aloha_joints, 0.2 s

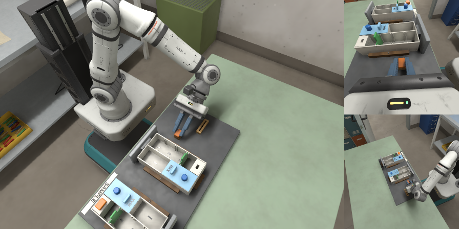R joints -23 13 117 -51 82 -46, 465 -12 44, 4 -82 -57, -100 -4 0, 19. Torso joints 248. Camera 691 -312 722, -36 42 -83, 80 60 -4
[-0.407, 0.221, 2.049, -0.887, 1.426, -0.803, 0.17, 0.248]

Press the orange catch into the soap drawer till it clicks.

[-0.406, 0.209, 2.037, -0.885, 1.441, -0.822, 0.00, 0.248]
